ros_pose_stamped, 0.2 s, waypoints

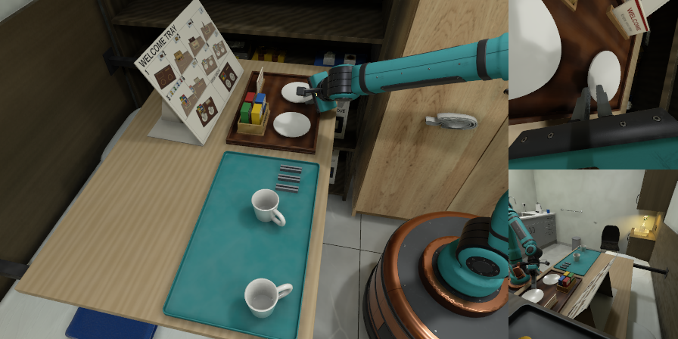R 645 -287 39, 46 -55 -69, 44 -53 72, 13. Camera 544 644 727, 20 -64 -74, -96 -27 -4
pose: {position: {x: 0.6447, y: -0.2874, z: 0.0391}, orientation: {x: 0.865, y: 0.314, z: 0.134, w: 0.369}}
gripper: {position: 0.0128}

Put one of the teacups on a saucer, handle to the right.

pose: {position: {x: 0.6460, y: -0.2722, z: 0.0857}, orientation: {x: 0.867, y: 0.319, z: 0.133, w: 0.360}}
